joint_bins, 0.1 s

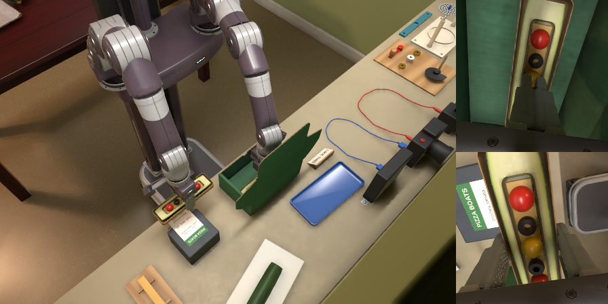R joints 11 43 10 100 0 26 -101, 464 -270 992, 0 0 -100, -100 0 0, 56. L joints -21 69 11 62 0 37 -70, 536 10 896, 1 -1 -100, 100 0 1, 4. Torso joints 839. Base. Camera 935 -500 1985, -42 37 -83, 67 74 -1

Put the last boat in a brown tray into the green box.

128 128 128 128 128 128 128 137 128 127 128 129 128 127 128 19 128 128 128 128
